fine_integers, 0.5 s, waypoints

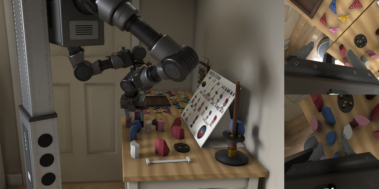R 289 -157 81, 29 31 -91, 73 -68 0, 58. L 451 74 142, 0 0 -100, 0 -100 0, 110. Base. Camera -397 -1294 556, 52 81 -26, 85 -53 1
28851,-15666,8090,-26651,-11642,-5924,5782,45086,7449,14152,31401,-6,6,11000,0,0,0

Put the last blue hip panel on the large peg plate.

30406,-14087,3816,-26646,-11649,-5924,5782,45094,7446,14147,31399,-5,6,11000,2,-3,-4
